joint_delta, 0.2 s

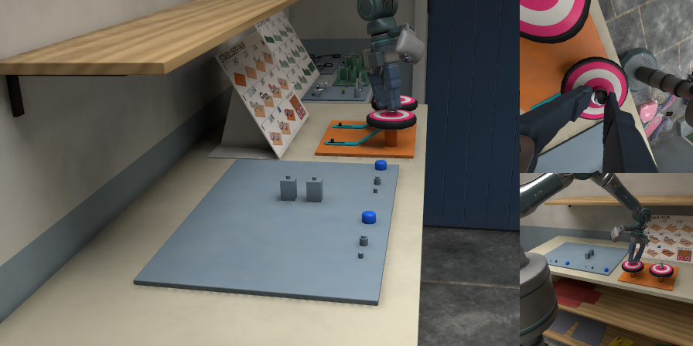R joints 63 58 78 0 58 -90, 301 -527 119, -11 23 -97, -44 86 26, 24. Torso joints 320. Base. Camera 818 1022 536, -10 -93 -34, -99 13 -5

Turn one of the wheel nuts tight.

R501504499500496500500 B500500500
